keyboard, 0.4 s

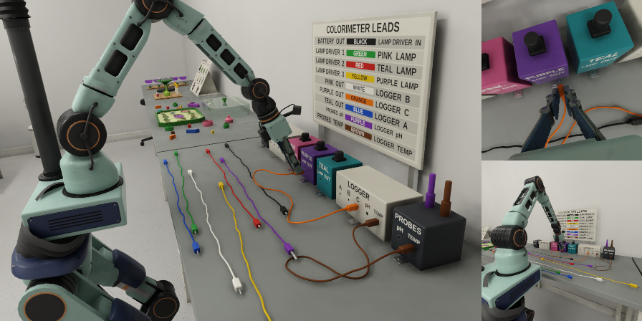R 141 421 1099, 40 91 11, 27 0 -96, 13. Base. Camera 1266, -2 33 94, 100 7 0

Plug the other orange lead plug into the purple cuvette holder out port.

> d14 f1 w2 x13
